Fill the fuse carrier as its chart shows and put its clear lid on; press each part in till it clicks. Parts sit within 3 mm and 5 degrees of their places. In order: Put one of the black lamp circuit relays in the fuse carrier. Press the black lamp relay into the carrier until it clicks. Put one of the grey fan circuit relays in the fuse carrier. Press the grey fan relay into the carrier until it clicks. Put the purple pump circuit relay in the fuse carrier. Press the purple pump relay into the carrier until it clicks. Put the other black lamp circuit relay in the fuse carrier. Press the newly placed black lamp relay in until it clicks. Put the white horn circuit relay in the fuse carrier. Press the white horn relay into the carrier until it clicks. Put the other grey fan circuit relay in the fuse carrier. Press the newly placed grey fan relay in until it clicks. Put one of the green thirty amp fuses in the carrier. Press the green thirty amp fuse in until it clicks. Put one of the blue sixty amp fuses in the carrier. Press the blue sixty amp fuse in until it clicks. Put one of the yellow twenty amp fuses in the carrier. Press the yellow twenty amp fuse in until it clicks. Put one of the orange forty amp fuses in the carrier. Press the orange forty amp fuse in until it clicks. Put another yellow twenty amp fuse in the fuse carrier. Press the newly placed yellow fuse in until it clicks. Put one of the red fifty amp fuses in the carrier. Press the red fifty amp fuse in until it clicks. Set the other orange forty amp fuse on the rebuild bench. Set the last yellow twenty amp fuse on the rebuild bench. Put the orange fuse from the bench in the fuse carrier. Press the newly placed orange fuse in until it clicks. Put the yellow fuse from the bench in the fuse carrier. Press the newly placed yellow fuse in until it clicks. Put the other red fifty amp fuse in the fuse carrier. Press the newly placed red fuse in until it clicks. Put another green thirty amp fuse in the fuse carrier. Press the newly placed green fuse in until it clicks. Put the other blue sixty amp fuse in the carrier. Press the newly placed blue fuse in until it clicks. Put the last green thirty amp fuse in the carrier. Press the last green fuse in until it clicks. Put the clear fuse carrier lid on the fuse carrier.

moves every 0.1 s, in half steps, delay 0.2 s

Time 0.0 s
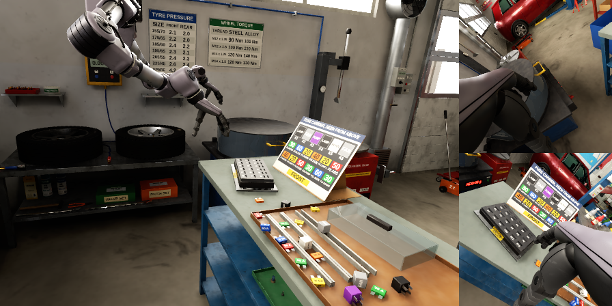C517 R485563519500600500593500536096t515488623i526605624m505606625r484606622l460602603e410487454 L472563735500600500407500463096t515512623i526395624m505394625r484394622l460398603e383528681

hold
Rm500498500
Rm500481499r501490501l500498501
Rm500456485r504458494l505476507
Rm500445462r505437467l511447495
Ri500499500m500458456r504449447l512439467
Rm500482469r501477457l507461453
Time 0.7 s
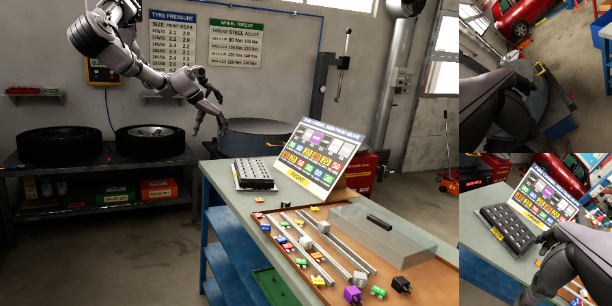C517 R485563519500600500593500536087t515488623i526605624m505573618r486578620l463587609e410487454 L472563735500600500407500463096t515512623i526395624m505394625r484394622l460398603e383528681

Rr500496479l502489465
Ri500501500m500499494r500499493l499502485
Ri500499501m500500495r500500495l500501494
R508502499504508499500t500503501i499492501 L494498487504502497500
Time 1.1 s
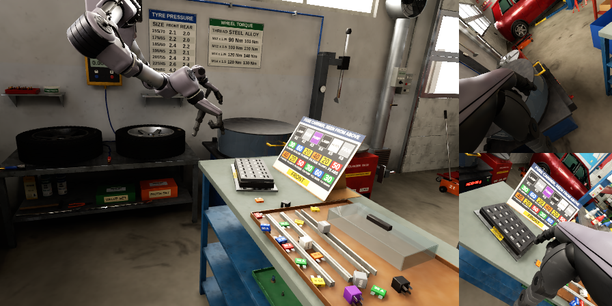C517 R485563519500600500593500536072t515488623i526604625m505544579r489540571l473537564e410487454 L472563735500600500407500463096t515512623i526395624m505394625r484394622l460398603e383528681

R520506499510522497500t500507501i499488501 L483494466509504493500
R535514501516536496500t500510501i499488500 L467490440514504488500
R546522508518546499500t500511500i499489495 L458486421516506484500
R565532517515554504500t500510498i499490491 L450480406517508479500
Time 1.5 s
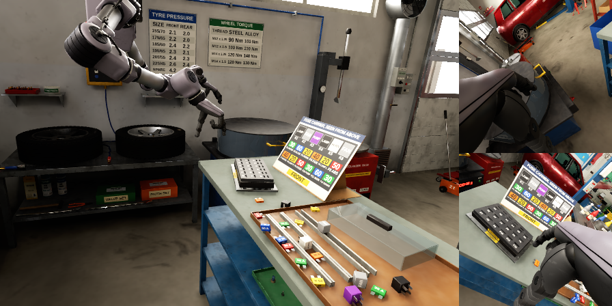C517 R488564519501600504596498527062t515493624i525595626m505544574r489540567l473537560e406493456 L470562731504600504406505465096t515512623i526395624m505394625r484394622l460398603e380530680

R580542533512560510500t500511493i499490487 L443476399519508477500
R588548548509560517500t500511489i499491489 L437472398517508475500
R591546555503556524500t500510486i500496493 L434470396514508474500
R583540557500548526500t500510490i500496497 L433470403511506476500
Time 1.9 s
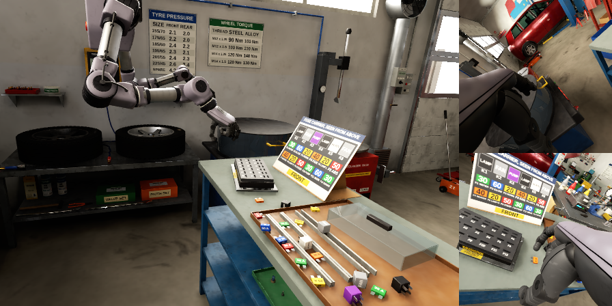C517 R501572524500599515599502489040t515507620i524580614m505544574r489540567l473537560e400525481 L459558713518597517407523471096t515512623i526395624m505394625r484394622l460398603e360538667

R570532552496540527500t500504495i500497499 L432470411507504479500
R546520536495526519500t500504499 L440472424505502479500
R521508517t500502499i499496499m500500499r500500499 L448476437503502481500
Rt500502500i500499500m500499500 L463484457500500488500
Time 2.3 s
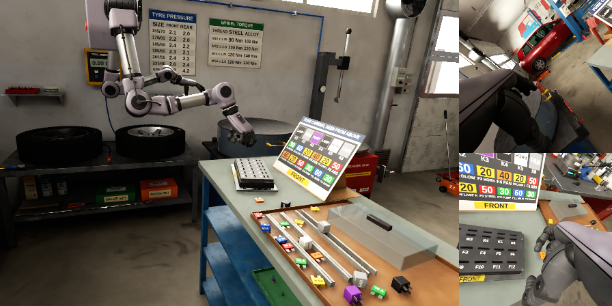C517 R516579535487598518589519459027t515517609i523574610m505544574r489540567l473537560e419539516 L447551694535591524411540477096t515512623i526395624m505394625r484394622l460398603e340540647

Rm500499500 L483492480
hold
Ri500501500
Rm500501500
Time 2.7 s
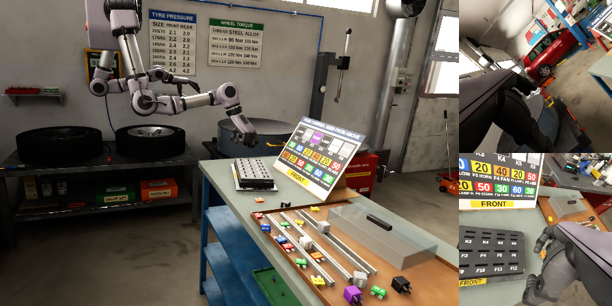C517 R517580536486598517588520456024t515519609i523573610m505543574r489540566l473537560e423539522 L441548687541588525414547477096t515512623i526395624m505394625r484394622l460398603e331537634

hold
R503502493500504500500
R506514469504512501500
R509528440507522505500
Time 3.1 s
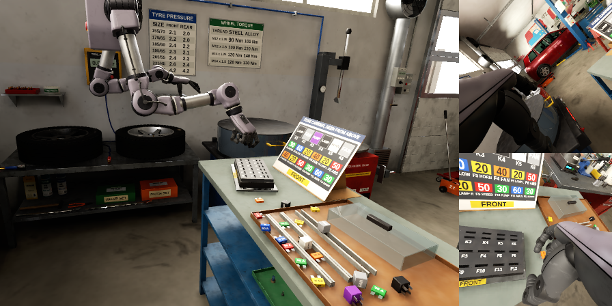C517 R517580536486598517588520456024t515520609i523574609m505544574r489540566l473537560e423539522 L441548687541588525414546477096t515512623i526395624m505394625r484394622l460398603e331537634

R511538409511530506500
R513544397513538506500
R510544391515540506500
R507542394515540504500
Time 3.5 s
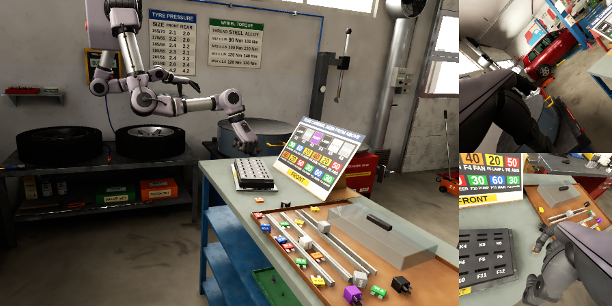C517 R519586523486596525578526444025t515520609i523574609m505544574r489540566l473537560e425537513 L441548687541588525414546477096t515512623i526395624m505394625r484394622l460398603e331537634

R504536404512538502500
R503528425510530503500
R502516457506518501500
hold
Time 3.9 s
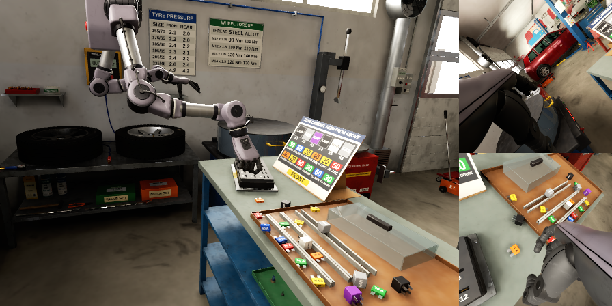C517 R521594503492592537560535428025t515520609i523574609m505544574r489540566l473537560e428531499 L441548687541588524414546477096t515512623i526395624m505394625r484394622l460398603e331537634

hold
hold
R500506474500494498500
R500512445501488494500
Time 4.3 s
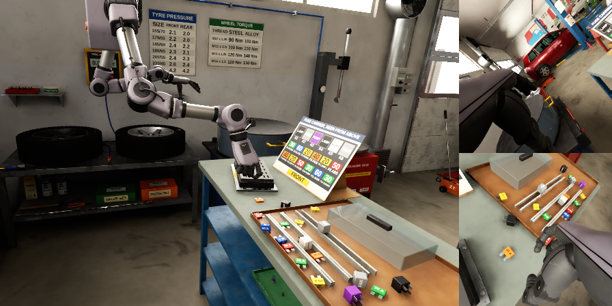C517 R521595500493592539556536425025t515520609i523574609m505544574r489540566l473537560e428529496 L441548687541588525414546477096t515512623i526395624m505394625r484394622l460398603e331537634

R496518420503484490500
R495518410504482485500
R493520398504480483500
R492518390501482480500
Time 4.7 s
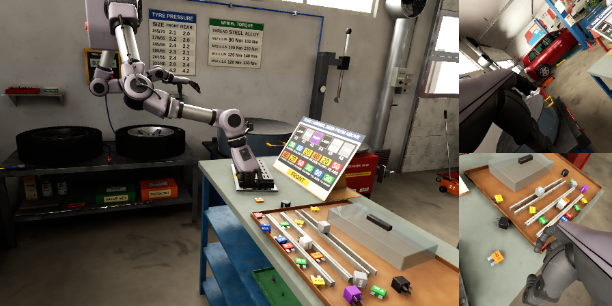C517 R521598488494591540563534431025t515520609i523574609m505544574r489540566l473537560e428526490 L441548687541588525414546477096t515512623i526395624m505394625r484394622l460398603e331537634

R489518395499486476500
R486518401497490476500
R486516415495494477500
R490512431493496479500 L500500500
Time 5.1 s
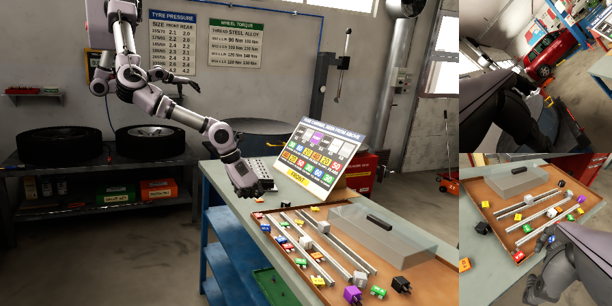C517 R520602467503591541576525439025t515520609i523574609m505544574r489540566l473537560e426519480 L441548687541588524414546477096t515512623i526395624m505394625r484394622l460398603e331537634

R492510461
R498504484497500494500
hold
hold
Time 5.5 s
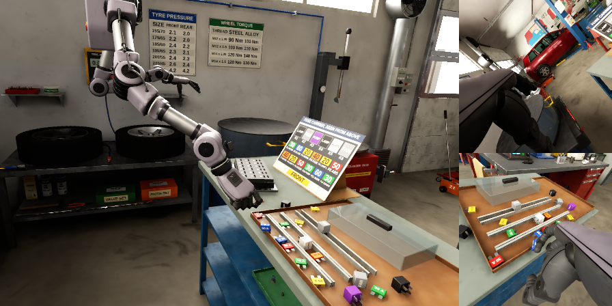C517 R518604455512592538580514441025t515520609i523574609m505544574r489540566l473537560e425517477 L441548687541588525414546477096t515512623i526395624m505394625r484394622l460398603e331537634

hold
hold
R513494490499510508500
R527486478497524519500
R538474472495536523500
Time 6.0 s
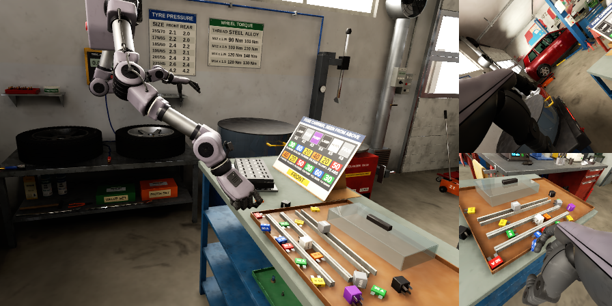C517 R518604455513592537579513441025t515520609i523574609m505544574r489540566l473537560e425517477 L441548687541588525414546477096t515512623i526395624m505394625r484394622l460398603e331537634

R538470470492542525500
R532468471488546526500
R530466473487548524500
R523466478486542518500
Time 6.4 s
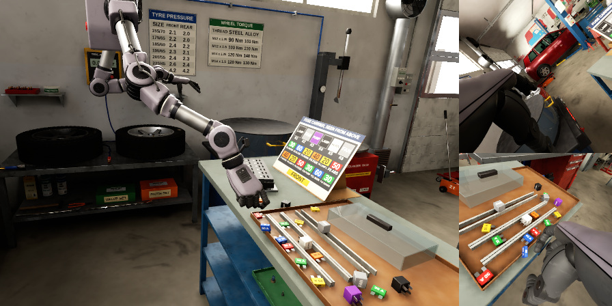C517 R524600450507594533562521425025t515520609i523574609m505544574r489540566l473537560e435517482 L441548687541588525414546477096t515512623i526395624m505394625r484394622l460398603e331537634

R516470486488534514500
R509484493491520509500
R502494498497508505500
R500500500
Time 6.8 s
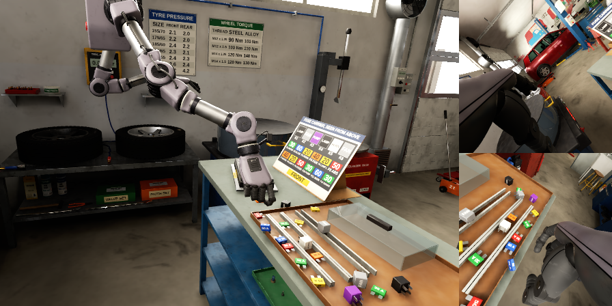C517 R529593445503597523535521409025t515520609i523574609m505544574r489540566l473537560e448515490 L441548687541588525414546477096t515512623i526395624m505394625r484394622l460398603e331537634

hold
hold
hold
hold
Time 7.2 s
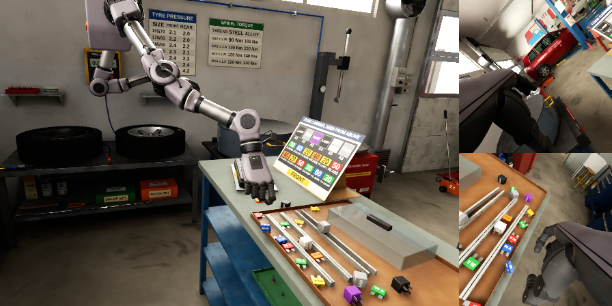C517 R529593444501598522531520407025t515520609i523574609m505544574r489540566l473537560e450514492 L441548687541588525414546477096t515512623i526395624m505394625r484394622l460398603e331537634

R510496529499490506500
R521494558500478514500
R533490588501470518500
R536486598499464520500
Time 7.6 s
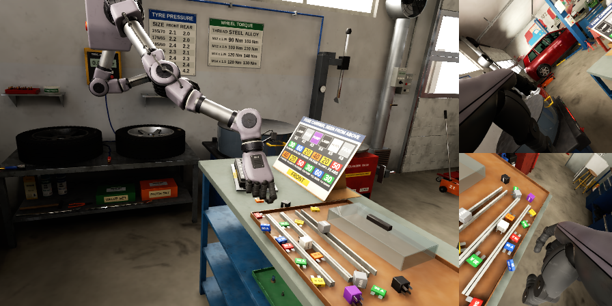C517 R530592448498598521535521409025t515520609i523574609m505544574r489540566l473537560e450514492 L441548686541588525414546477096t515512623i526395624m505394625r484394622l460398603e331537634

R538484612499458522500
R538482622501456522500
R534480624501456522500
R532478625499454522500
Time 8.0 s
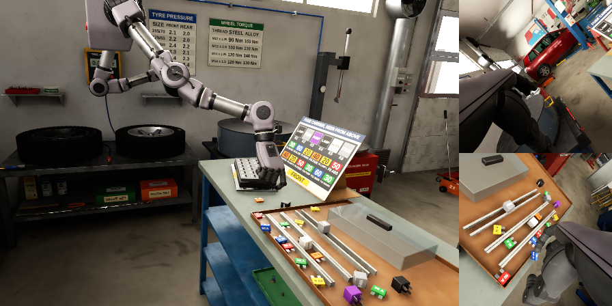C517 R537589468478596518554527420025t515520609i523574609m505544574r489540566l473537560e457515502 L441548687541588525414546477096t515512623i526395624m505394625r484394622l460398603e331537634

R528476623499454520500
R527474627501454518500
R522474624501454518500
R522472626500454516500
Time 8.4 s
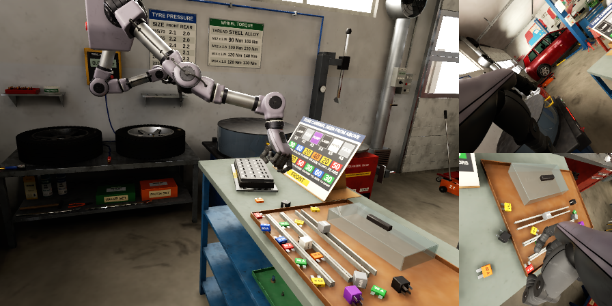C517 R542584494460592508572536441025t515520609i523574609m505544574r489540566l473537560e464514517 L441548687541588525414546477096t515512623i526395624m505394625r484394622l460398603e331537634

R520468626500454516500
R514468625500454514500
R512468622500454512500
R508472610499458510500
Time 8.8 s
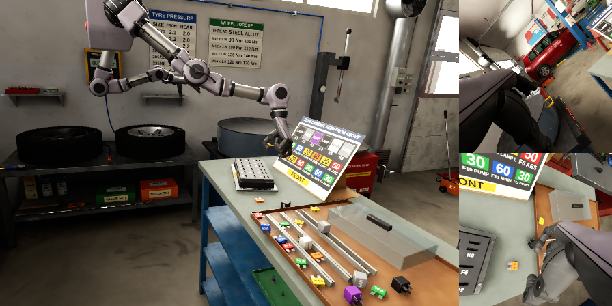C517 R546578518450586493583545466025t515520609i523574609m505544574r489540566l473537560e470510532 L441548687541588525414546477096t515512623i526395624m505394625r484394622l460398603e331537634

R506474594501464508500
R505478576501472506500
R502488542501484504500
R501494518
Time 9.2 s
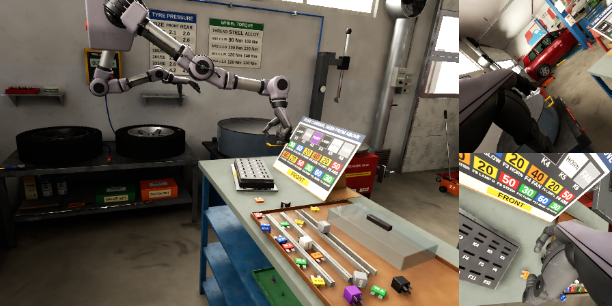C517 R547572539449583478586550490025t515520609i523574609m505544574r489540566l473537560e472506546 L441548687541588525414546477096t515512623i526395624m505394625r484394622l460398603e331537634

hold
R500500498500500500500
hold
B500497501
